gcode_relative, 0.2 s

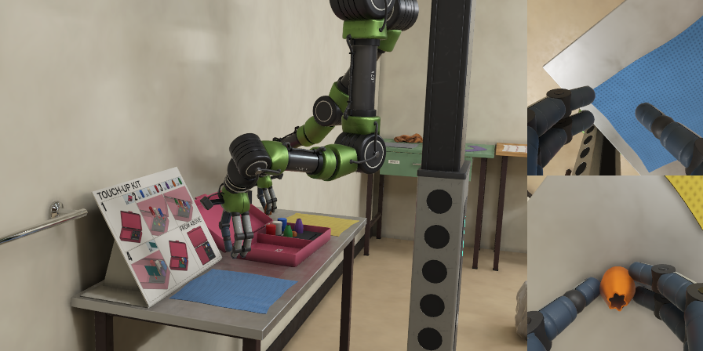R 566 -496 874, -15 -15 -98, -73 68 0, 24, tips 0 -20 146, 12 20 147, -12 21 147. L 303 458 1002, 0 0 -100, 76 -65 0, 34, tips 0 26 146, 12 -25 147, -12 -25 147. Base. Camera -248 1765 1418, 34 -92 -17, -94 -35 2

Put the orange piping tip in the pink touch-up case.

T1 G91 G1 X0.0 Y0.0 Z0.0 A0.0 B0.0 C0.0 S6.6
T1 M100 (thumb) 0.0 1.7 0.0
T1 M100 (index) 0.0 -1.6 0.0
T1 M100 (middle) 0.0 -1.9 0.0
T2 G91 G1 X0.0 Y0.0 Z0.0 A0.0 B0.0 C0.0 S33.7
